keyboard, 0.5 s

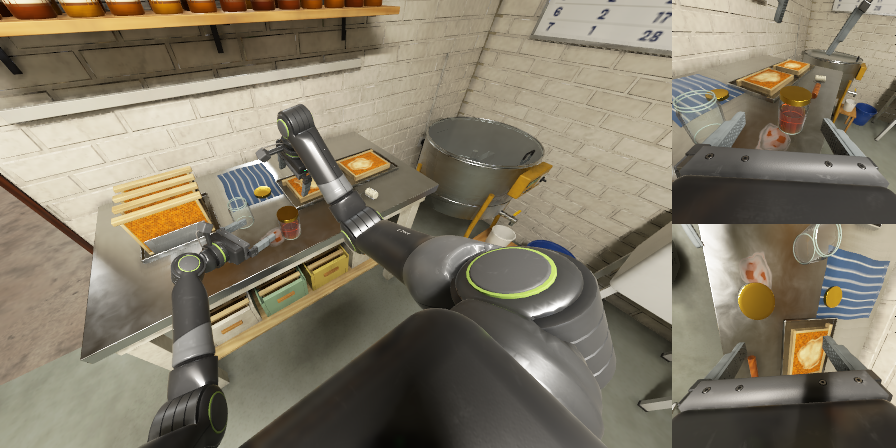R -131 407 579, -19 93 30, -62 -35 70, 110. L -241 508 456, 50 24 83, 86 0 -52, 110. Camera 619, 0 73 69, 100 0 0

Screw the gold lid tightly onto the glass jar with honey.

esc
